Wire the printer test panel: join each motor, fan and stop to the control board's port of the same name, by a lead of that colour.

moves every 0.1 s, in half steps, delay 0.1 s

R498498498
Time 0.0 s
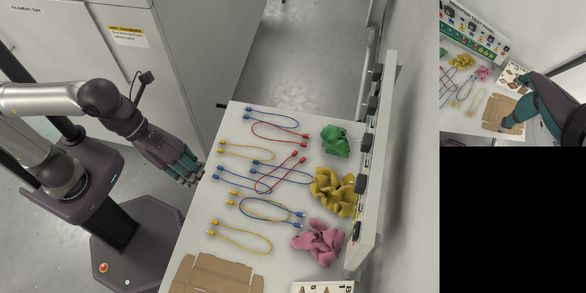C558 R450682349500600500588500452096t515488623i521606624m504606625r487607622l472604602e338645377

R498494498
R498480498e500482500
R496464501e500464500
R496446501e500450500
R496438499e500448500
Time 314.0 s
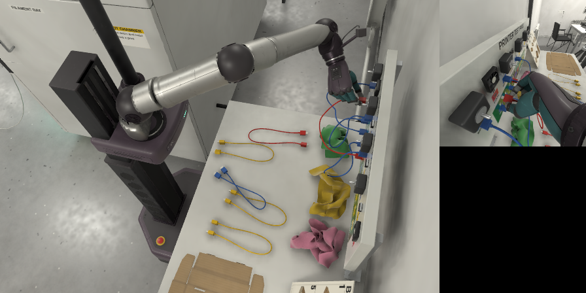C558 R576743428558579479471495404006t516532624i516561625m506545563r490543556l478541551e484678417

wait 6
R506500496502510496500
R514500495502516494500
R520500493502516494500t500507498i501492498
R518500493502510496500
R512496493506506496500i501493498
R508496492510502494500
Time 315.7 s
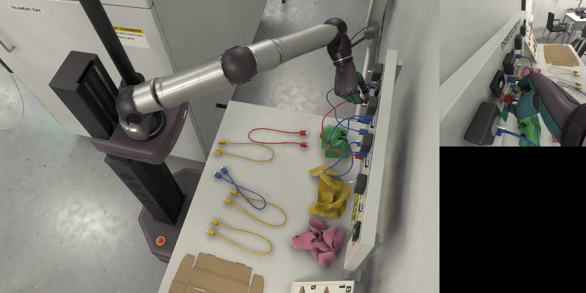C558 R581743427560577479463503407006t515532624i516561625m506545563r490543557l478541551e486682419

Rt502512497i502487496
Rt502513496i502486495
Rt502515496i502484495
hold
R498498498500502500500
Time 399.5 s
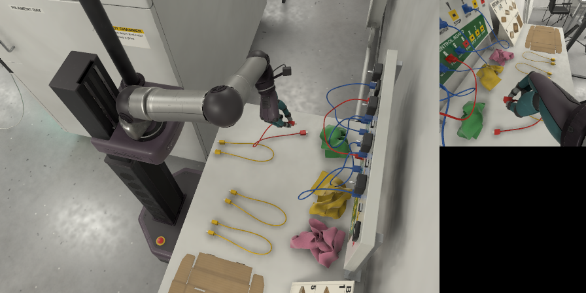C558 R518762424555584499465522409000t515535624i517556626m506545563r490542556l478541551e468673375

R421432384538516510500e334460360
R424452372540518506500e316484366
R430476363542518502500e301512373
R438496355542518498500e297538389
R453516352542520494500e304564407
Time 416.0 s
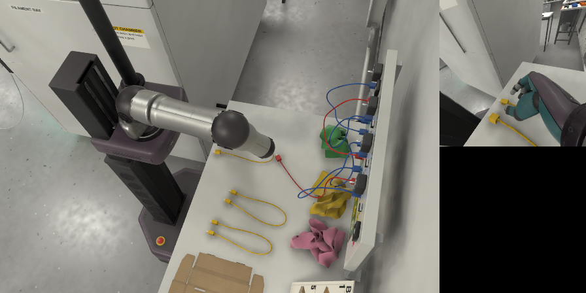C558 R461809442430571508511500599014t515526624i515568626m506543574r490540566l479539559e478696376

R484528499
R494526500
R498522498
hold
hold
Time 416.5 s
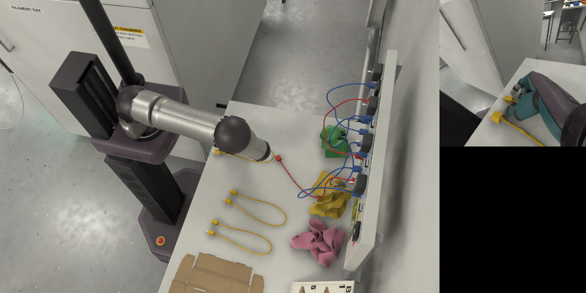C558 R459814442430571508511500599014t515526624i515568626m506543574r490540566l479539559e479700376

R498500500
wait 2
R498500500t500504500i500494500
hold
Rt500504500i500494500
Rt500503500i501494500
Rt500503500i501494500
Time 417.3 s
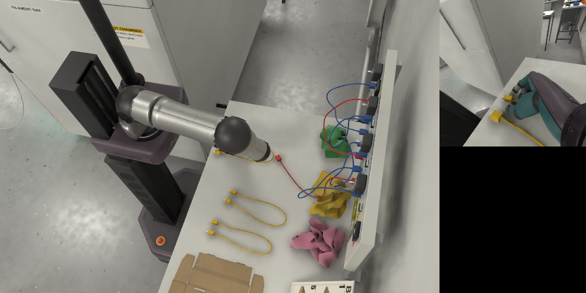C558 R459815442430571508511500599007t515531624i516562626m506543574r490540566l479539559e479701376

Rt500503500i501494499
Rt499504500i500494499
Rt500503499i500495498
Rt501512496i502487495m500500497r500500498l500500498
Rt502519493i504480492r500500497l501500497
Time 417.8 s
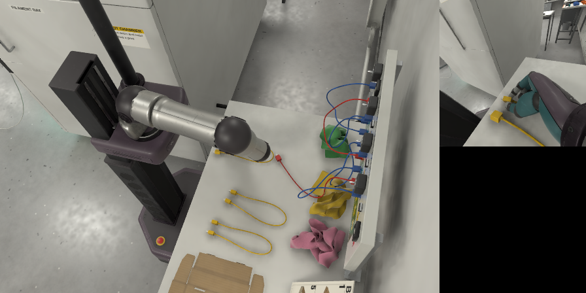C558 R459815442430571508511500599002t515532624i516556625m506543574r490540565l479539559e479701376

Rt503521492i504480491m500500497
Rt502521492i502479490m500500497r500500497l501501497
Rm500500497r500500497
Rt504520493i504479491m500500497l500500498
R498490500m500500497r500500497l500500498
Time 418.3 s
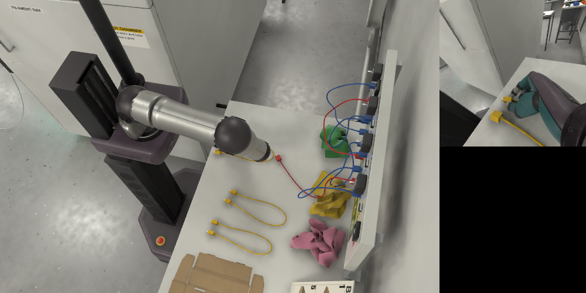C558 R459815442430571508511500599000t514534624i516555625m506544569r490540561l479540555e479701376

R498476500
R498454500t504521492m500500497r500501497l500501498
R498430500e486432503
R498428500m500500497l500501498
R498452500m500501498r499501499l500501499
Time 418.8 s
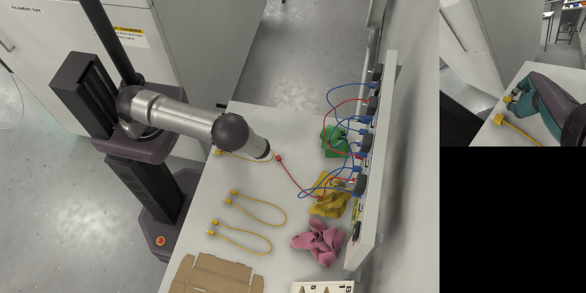C558 R459806442430571508512500599000t515534624i516555625m506544565r490541557l478541552e477691376

hold
hold
R498498498m500500499r500502499
hold
R498484498496510502500
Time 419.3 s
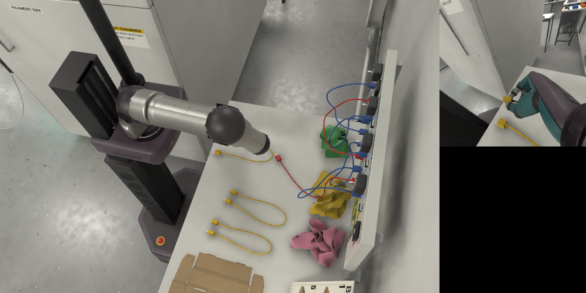C558 R459802442430571508512500599001t515534624i516555626m506545563r490543556l478541551e476689376

R500456496490526502500
R506430494482542501500
R510416490480550503500
R517414485478556507500
R521414481480560509500
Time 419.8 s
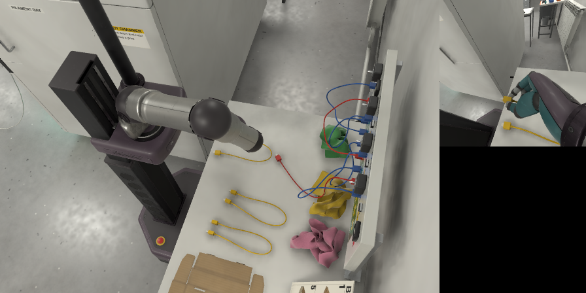C558 R462787440433571521543514589001t515534624i516555626m506545563r490543556l478541551e466672373

R527414473479562513500
R532416465481564515500
R536420454481566519500
R541424442483568523500
R543432428485570527500
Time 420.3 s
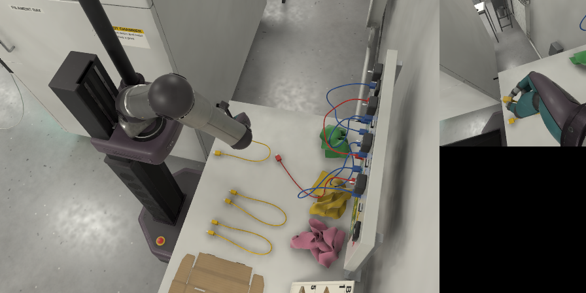C558 R470769432440567543576533555001t515534624i516555626m506545563r490543556l478541551e447650376

R546438414489570530500
R546446402490570534500
R547454388494572536500
R545464380496572540500
R544474372500572542500
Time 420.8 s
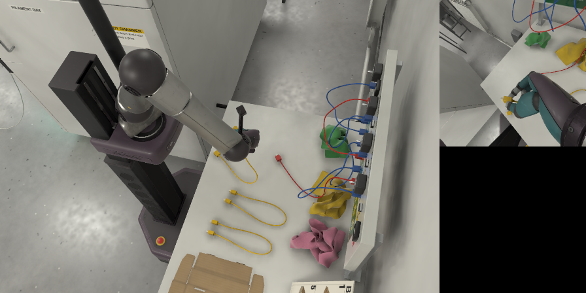C558 R480759413452557567583554513001t515534624i516555626m506545563r490543556l478541551e437641383

R542484366502572542500
R538492362504572542500
R536500359508572542500
R534508361512572543500
R536518363514572541500
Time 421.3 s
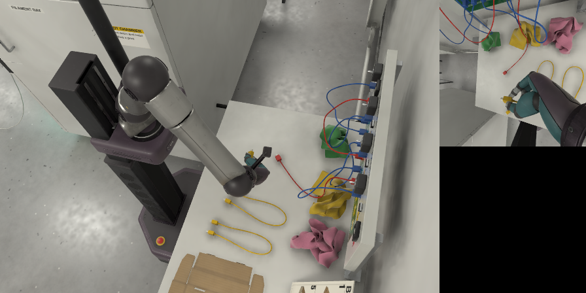C558 R490757383479542588557578476001t515534624i516555626m506545563r490543556l478541551e441645378

R542526366516572539500
R548534370518572537500
R556538376521570533500
R567542387521570529500
R581542397523570525500
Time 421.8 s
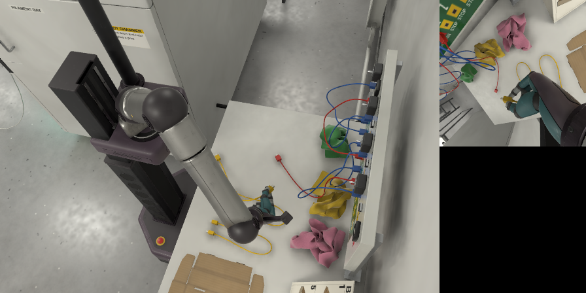C558 R503763355520528594518593468001t515534624i516555626m506545563r490543556l478541551e449660366

R594538414523570521500
R607530429523568517500e541574476
R618522455523566513500
R627514486524564509500
R623506523524562505500
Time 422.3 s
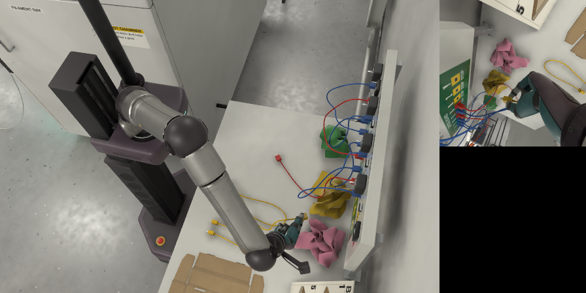C558 R528770340560517578492598484001t515534624i516555626m506545563r490543556l478541551e457675361

R618498557524560501500
R599492580522556499500
R576488589518548497500
R552490582514538497500
R533492566510528498500
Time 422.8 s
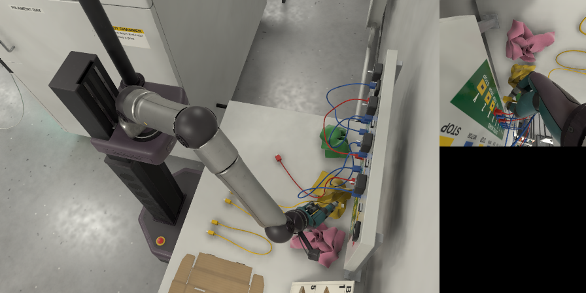C558 R550769354586507551490599503001t515534624i516555626m506545563r490543556l478541551e461671368

R518496541506518500500
R509496520t502521492i504478490
hold
hold
R498498502
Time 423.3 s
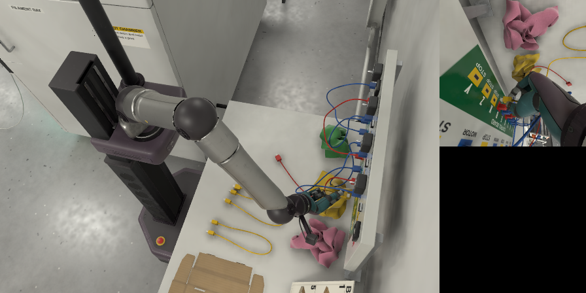C558 R553768359590506544490599507001t514534624i517555626m506545563r490543556l478541551e461669370

hold
hold
hold
hold
hold
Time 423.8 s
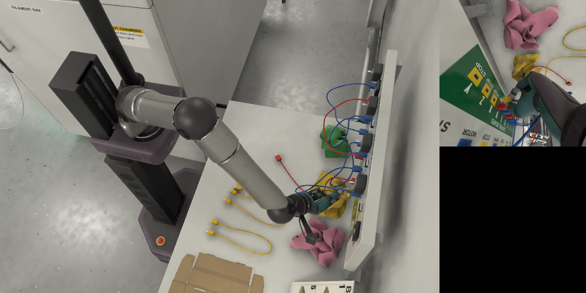C558 R553768359590506544490599507000t514535624i517555626m506545563r490543556l478541551e461669370

hold
R510496496508496502500
R520494495514494507500
R524494493
R520496495508498504500
R516498497
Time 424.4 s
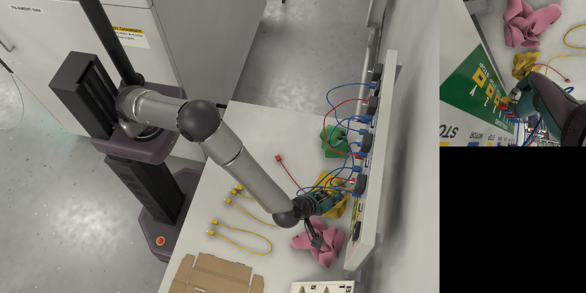C558 R556768358588506547487598512000t514535624i517555626m506545563r490543556l478541551e464672370

R512498497
hold
hold
R500498500
hold
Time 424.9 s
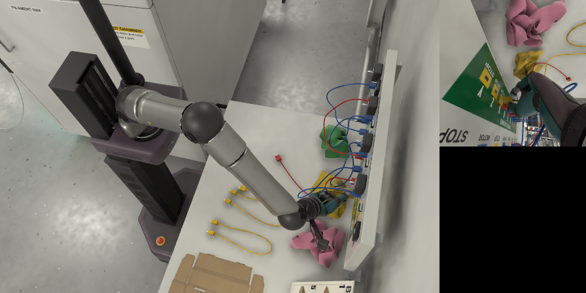C558 R558768357588506547487598513000t514535623i517555626m506545563r490543556l478541551e465674370

hold
hold
hold
hold
hold
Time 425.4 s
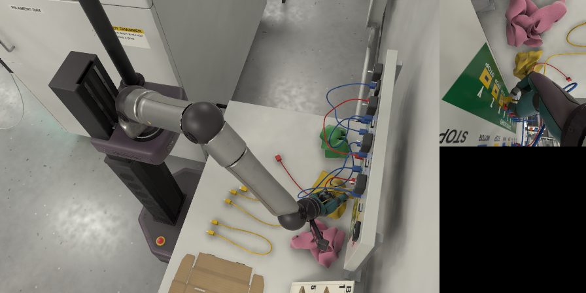C558 R558768357588506547487598513000t513535623i517555626m506545563r490543556l478541551e465674370

hold
hold
R504496500500500502500
R506494498500500504500
R510492498
